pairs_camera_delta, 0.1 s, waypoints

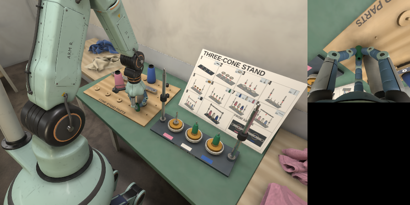R -82 14 850, 1 75 67, 22 -65 72, 15, tips 0 -15 146, 14 8 146, -15 8 146. Base. Camera 1397, -1 -75 -66

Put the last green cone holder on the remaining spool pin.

position x=+0 y=+0 z=+0 rotation rx=+0.1 ry=+0.3 rz=+0.2 grip=-15 thumb thumb_x=+0 thumb_y=+11 thumb_z=-6 index index_x=-15 index_y=-8 index_z=-9 middle middle_x=+15 middle_y=-8 middle_z=-9 | base forward=+0 left=+0 turn_left=+0.0
